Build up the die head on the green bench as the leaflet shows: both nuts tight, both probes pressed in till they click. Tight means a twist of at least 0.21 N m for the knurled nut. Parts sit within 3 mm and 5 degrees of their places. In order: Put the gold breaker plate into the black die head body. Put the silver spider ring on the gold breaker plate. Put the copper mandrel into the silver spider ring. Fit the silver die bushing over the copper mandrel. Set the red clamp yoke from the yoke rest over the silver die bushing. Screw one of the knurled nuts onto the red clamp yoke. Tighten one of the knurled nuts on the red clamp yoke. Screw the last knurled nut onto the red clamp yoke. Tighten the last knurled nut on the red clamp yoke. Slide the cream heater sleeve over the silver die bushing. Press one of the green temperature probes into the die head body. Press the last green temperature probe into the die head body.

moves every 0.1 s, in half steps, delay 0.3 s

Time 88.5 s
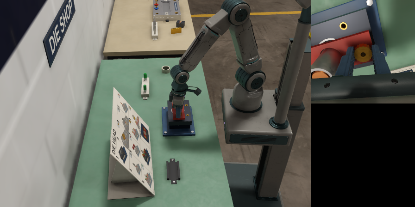C538 R518762565500600500470500405029e575638584

R500502500500622502500
R500502500500612502500
R500502500500602502500
R500502500500590502500
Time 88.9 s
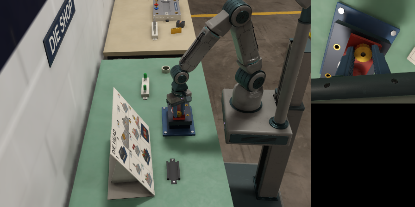C538 R518762565500600500407500463029e576638581

R500500502500580500500
R500500502500564500500
R500500500500550500500
R500500500500532500500
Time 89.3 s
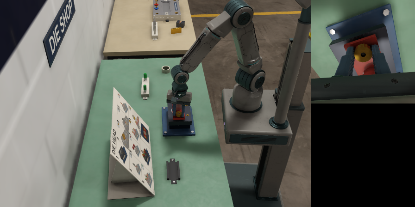C538 R518762565500600500405500531029e577639578

hold
hold
R500500500500502500511
hold
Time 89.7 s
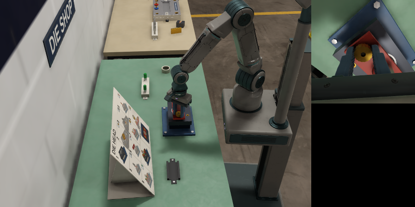C538 R518762565500600500417500556029e577639576

hold
hold
R500498500
R500488500
R500474502
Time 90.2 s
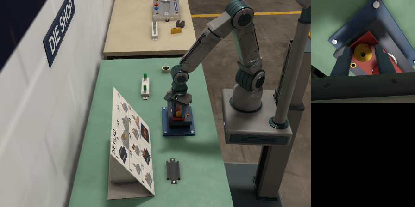C538 R518762565500600500418500557040e577639576

R499450512500490500500
R497434526500478500500
R491434556500466500500
R486446581500458500500
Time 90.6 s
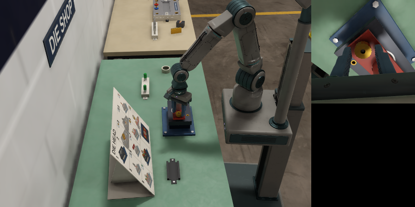C538 R518758565500600500418500557040e579638577

R485464599500452500500
R486480607500448500500
R490494610500444500500
R492504612502442498500
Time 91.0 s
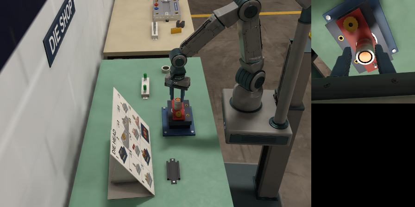C538 R516746578500600500406500533040e586635586

R494510612502440500500
R496514610502436500516
R500518610502434500500
R502520608502434500500
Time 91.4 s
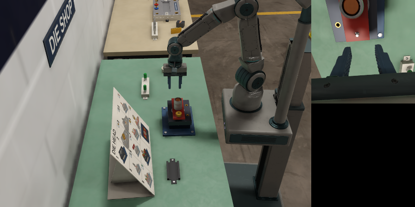C538 R514745600500600500400500494040e586635591

R504524608500434500500
R508526609500432498500
R512528607502432500500e454516528
R514530605502434500500e458516534
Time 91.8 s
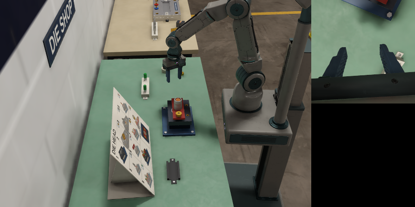C538 R515749626500600500417500445056e578637596

R516532605502434500500
R516536605502436500500
R520538603502438500500
R523538601500440500500
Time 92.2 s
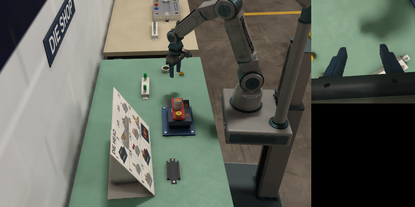C538 R517754645500600500446500416056e571639601

R525540599500444500500
R527546598502448500500
R529548594502452500500
R527550586500456500500
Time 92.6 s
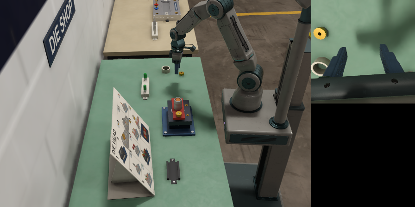C538 R522762666500600499487499401056e564644614

R522546569500466500500
R517540549502478500500
R509528524502488500500
R503518510
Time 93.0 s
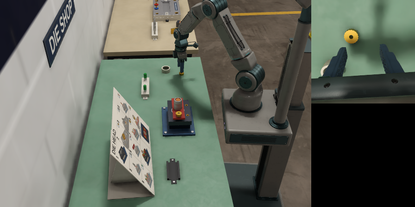C538 R527773685500600499520499402056e560651629

R500508502
hold
hold
hold
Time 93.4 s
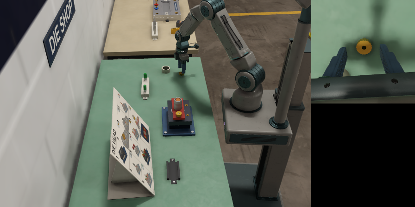C538 R529778690500600500528500404056e559656636

R500506500
R498514498
R498526498
R498532498
R498526498
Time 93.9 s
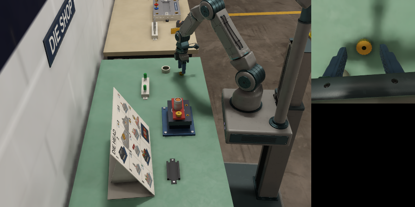C538 R529778690500600500527500404056e559656637

R500516498
R500506500
hold
hold
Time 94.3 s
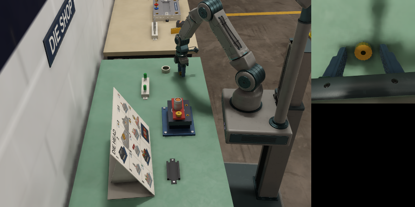C538 R529784689500600500527500404056e557659639

R500500500500500500460
R500500500500500500460
R500500500500500500462
hold
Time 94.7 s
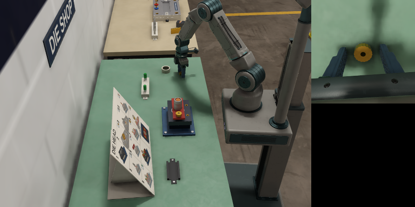C538 R529785689500600500527500404056e557659639

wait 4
R500488498500496500500
R499474490500492500500
R496458466500478500500
R493450438500460500500
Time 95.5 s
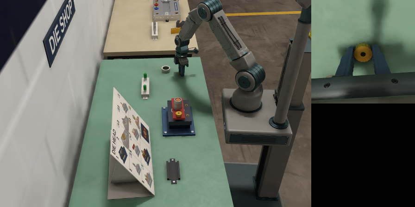C538 R529785689500600500527500404029e557659639

R490444415500444500500
R489444403500432500500
R489448397500424500500
R490452395500418498500
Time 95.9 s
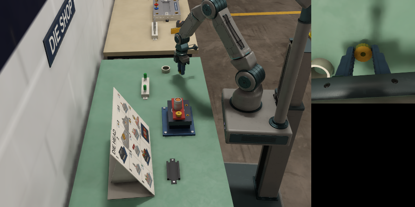C538 R528776680500600500547500412029e561653634

R490452393500414498500
R488454393498410498500
R488456393498408500500
R488460393498408500500
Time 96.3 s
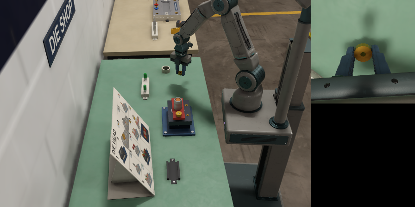C538 R525764656500600501590500457029e572641618

R488460391500410500500
R490462389500412498500
R488464389500416500500
R488468389498420500500
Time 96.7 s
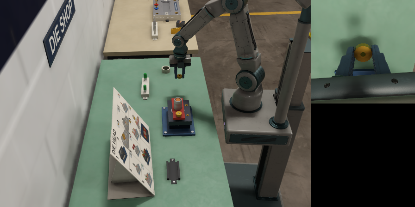C538 R523757637500600500599500514029e579638611

R488474389498426500500
R488480391498434500500
R491492407500448500500
R492504431500464500500
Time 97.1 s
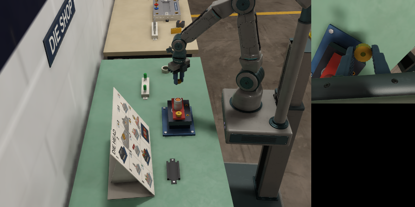C538 R520749614500600501574500567029e586635602

R494512460498482500500
R497514484
R500508496
hold
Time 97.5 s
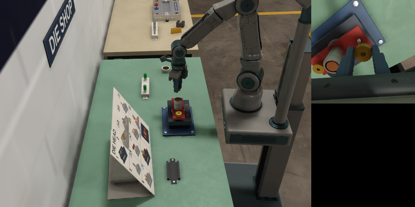C538 R518748597500600501547500588029e587634599

hold
R500512500
R500526500
R500538500
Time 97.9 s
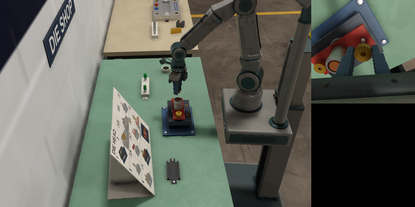C538 R518750596500600500547500589029e585635599

R500540500
R500534500
R500524500
R500516500
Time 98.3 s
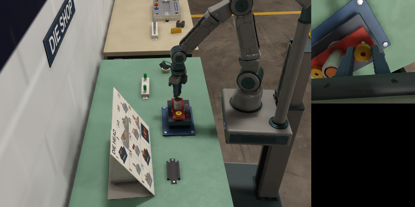C538 R518756596500600500547500588029e582636600

R500512500
hold
R500504500
hold
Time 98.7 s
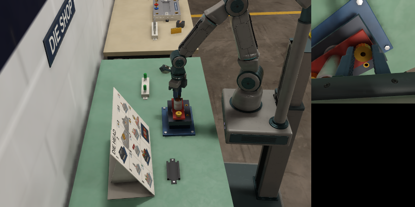C538 R518761596500600500547500588029e577637602

hold
R500502500500548500500
R500500500500596500500
R500500500500620500500
R500500500500620500500
R500500500500620500500
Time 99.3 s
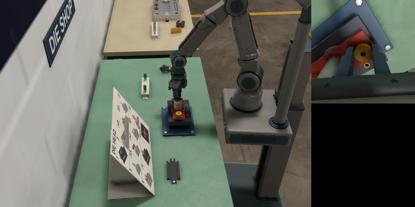C538 R518761596500600500556500583029e577637601

R500500500500622500500
R500500500498622500500
R498500500498620500500
R498500500500620500500
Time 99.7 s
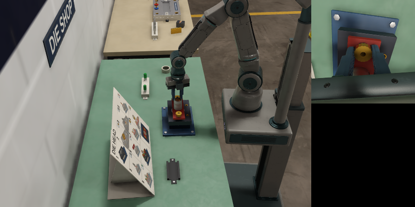C538 R518761596500600500599500512029e577637599

R500500500500622500500
R500500500500622502500
R500500500500622502500
R500500500498620500500
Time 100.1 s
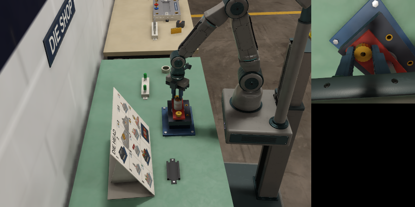C538 R517761596500600500573500432029e577637596

R500500500498620500500
R500500500500620500500
R500500500500622502500
R500500500498622502500
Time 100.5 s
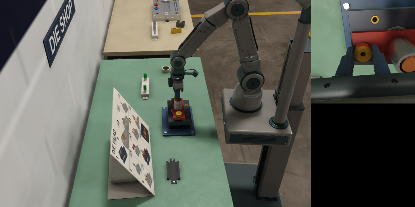C538 R517761596500600500495500400029e577637594

R500500500498620502500
R500500500498620502500e501502480
R500500500498622502500
R500500500500622502500
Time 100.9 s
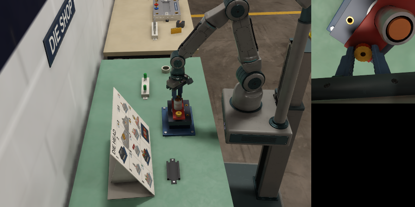C538 R517761596500600500421500439029e577637592

R500500500500620502500
R500500500500620502500
R500500500500616502500
R500500500500588502500
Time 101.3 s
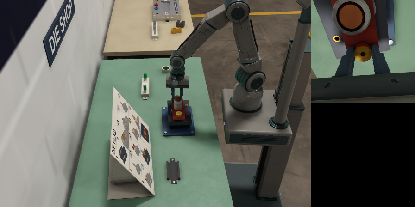C538 R518761596500600500402500521029e577637588

R500500500500556500511
R500500500500528500500
hold
hold
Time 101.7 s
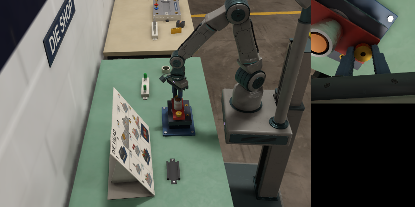C538 R518761596500600500445500584029e577637585

R500500500500492500500
R500500500500452500500
R500500500502408500500
R500500500502384500500
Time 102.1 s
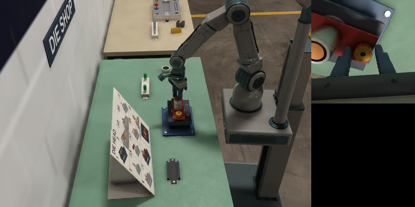C538 R518761596500600500456500590040e576638585

R498500500500378500500
R498500500500378500500
R500500500500380500500
R502500500500380498500
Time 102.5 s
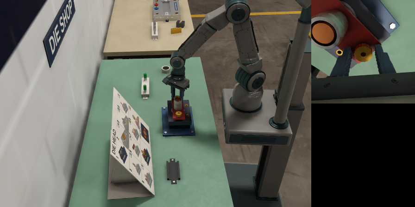C538 R518761596500600501416500554040e577637587

R500500500500378498500
R500500500500378500500
R500498500500380500500
R500498502500380500500
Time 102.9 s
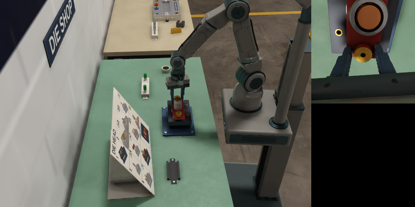C538 R518761596500600500404500471040e577637590

R500500500500380500500
R500502500502378500500
R500500500502378500500
R500500500500380500500
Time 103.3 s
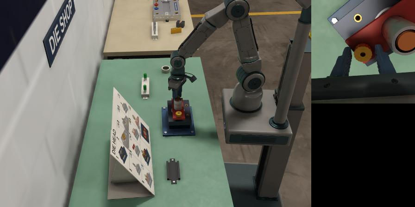C538 R518761596500600500460500408040e577637593

R500500500500380498500
R500500500502380500500
R500500500502378500500
R502500500500378500500
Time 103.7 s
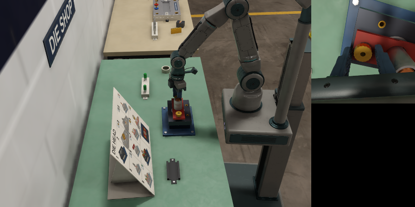C538 R517761596500600500544500410040e577637595

R500500502500380498500
R500500500500380500500
R500500500500380500500
R500500500500378500500
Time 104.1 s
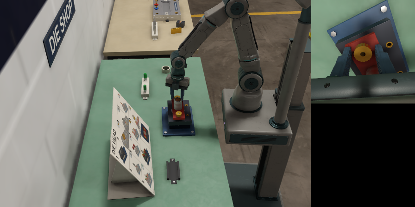C538 R518761596500600500599500487040e577637598

R500500500502384500500
R500500500500412500500
R500498500500444500460
R500500502500474500500
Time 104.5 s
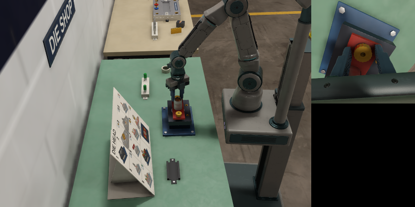C538 R518761596500600500581500558040e577637600

R500500500
hold
R500500500500500500500
hold
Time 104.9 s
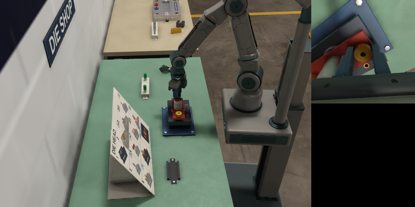C538 R518761596500600500546500589029e577637602

hold
R500500500500548500500
R500500500500596500500
R500500500500620500500
R500500500500620500500
R500500500500620500500
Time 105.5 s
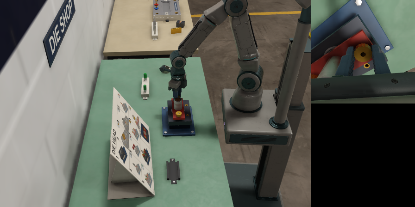C538 R518761596500600500556500583029e577637601

R500500500500622502500
R500500500500622502500
R500500500500622502500
R500500500500620502500
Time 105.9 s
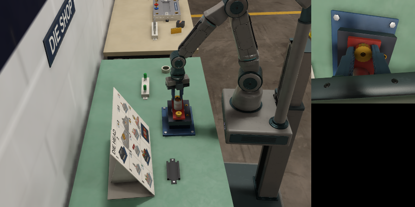C538 R518761596500600500599500512029e577637599

R500500500500620502500
R500500500500622502500
R500500500500622502500
R500500500500620500500
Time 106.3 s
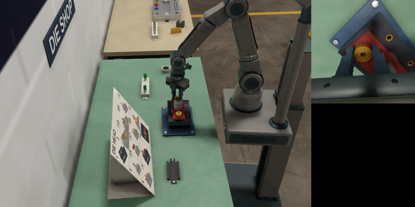C538 R518761596500600500573500432029e577637596

R500500500500620500500
R500500500500622500500
R500500500500622502500
R500500500500622502500
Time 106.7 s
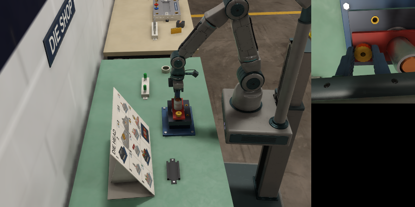C538 R518761596500600500495500400029e577637594

R500500500498620502500
R500500500498620502500
R500500500498622502500
R500500500500622502500
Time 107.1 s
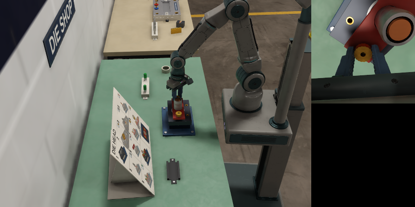C538 R518761596500600501421501439029e577637591

R500500500500620502500
R500500500500620502500e499502478
R500500500500616502500
R500500500500588502500
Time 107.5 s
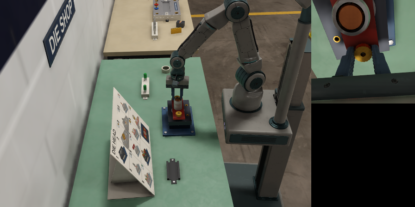C538 R518761596500600500402500521029e576637589

R500500500500556500511
R500500500500528500500
hold
hold
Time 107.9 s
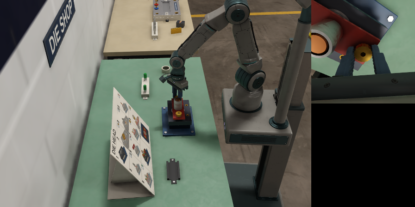C538 R518761596500600500445500584029e576637585

R500500500500490500500
R500500500500450500500
R500500500500408500500
R500500502500384500500
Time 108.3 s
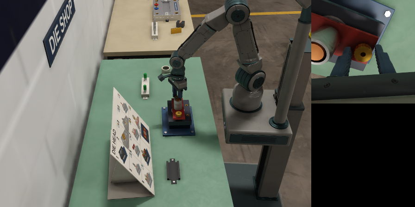C538 R518761596500600500456500590040e576638585

R500500500500380500500
R500500500502380500500
R500500500500380500500
R500500500500378500500
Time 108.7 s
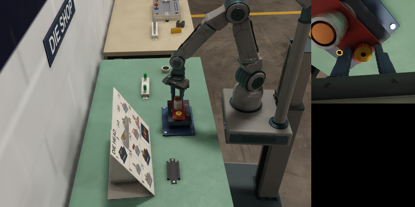C538 R518761596500600500416500554040e576637587

R500498500500378500500
R500498500500380500500
R500500500500380498500
R500502500502378500500
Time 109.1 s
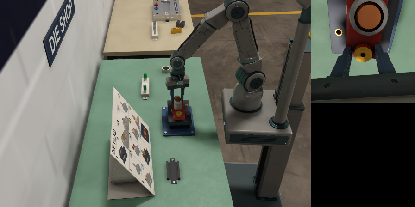C538 R517761596500600500404500471040e576637590

R500500500502378500500
R500498500500380500500
R500500500500380498500
R500502502500380498500
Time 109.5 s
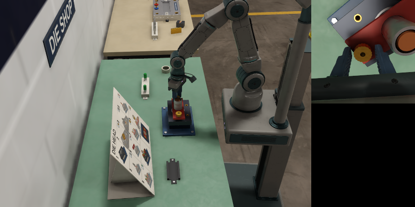C538 R517761596500600500460500408040e576637593

R500500500500378500500
R500500500500378500500
R500500500502380500500
R500500500502380500500
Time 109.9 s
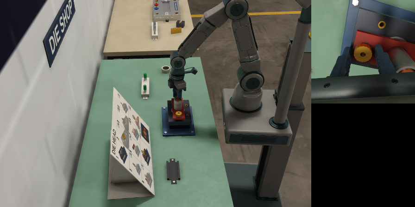C538 R518761596500600500544500410040e576637595

R500500500500380500500
R502500500500380500500
R500500502500378500500
R500500500500378500500
